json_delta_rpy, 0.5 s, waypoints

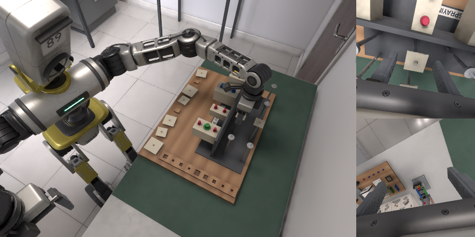R 420 -240 370, 0 0 -100, 0 100 0, 110. L 529 423 175, -1 0 -100, -24 97 0, 64. Base. Camera 671 -102 877, -37 41 -83, 74 67 0

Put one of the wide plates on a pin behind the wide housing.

{"right": {"position": {"x": 0.0, "y": 0.2, "z": 0.2}}, "left": {"position": {"x": -5.2, "y": -1.5, "z": 18.0}}, "base": {"forward": -0.1, "left": 0.0, "turn_left": 0.0}}
